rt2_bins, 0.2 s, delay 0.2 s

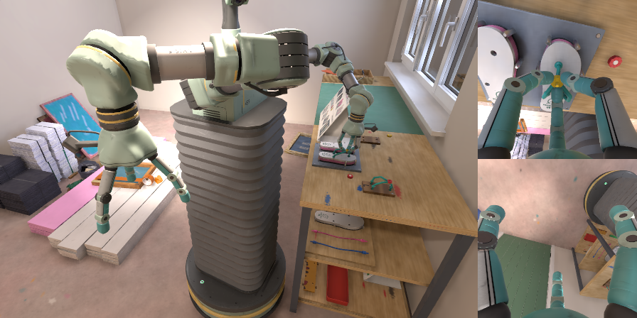R 164 -588 391, 0 0 -100, 0 100 0, 142, tips 0 -82 147, 71 41 147, -71 41 147. L 416 368 78, -6 -3 -100, 79 -61 -3, 13, tips 0 14 146, 12 -7 146, -13 -8 146. Base. Camera 524 -843 709, -43 74 -52, 87 48 -3

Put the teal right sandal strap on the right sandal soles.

0 128 128 128 128 128 128 0 128 128 128 128 128 128 128 128 128 128 128 128 128 128 128 224 128 130 128 131 127 128 125 127 128 128 128 128
